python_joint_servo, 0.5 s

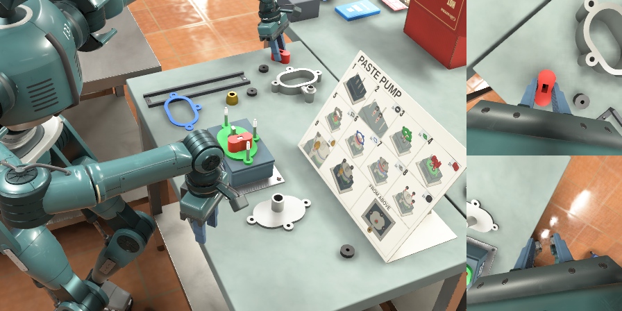R joints 96 29 -98 80 -84 87 -125, 537 -141 143, 0 0 -100, -7 -100 0, 37. L joints 88 79 -119 47 -53 55 -51, 407 701 21, 31 -5 -95, -13 -99 0, 28. Torso joints 364. Base. Camera 879 -829 1044, -28 68 -68, 92 38 0
right.servo_j([1.681, 0.497, -1.703, 1.391, -1.465, 1.510, -2.189])
right.gripper.move(0.037)
left.servo_j([1.530, 1.372, -2.072, 0.815, -0.917, 0.968, -0.891])
left.gripper.move(0.028)
torso.move(0.364)
base.move(0.000, 0.000, 0.000)

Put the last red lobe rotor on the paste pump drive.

right.servo_j([1.681, 0.498, -1.703, 1.392, -1.465, 1.510, -2.188])
left.servo_j([1.627, 1.424, -2.061, 0.909, -1.041, 1.011, -0.812])
left.gripper.move(0.000)
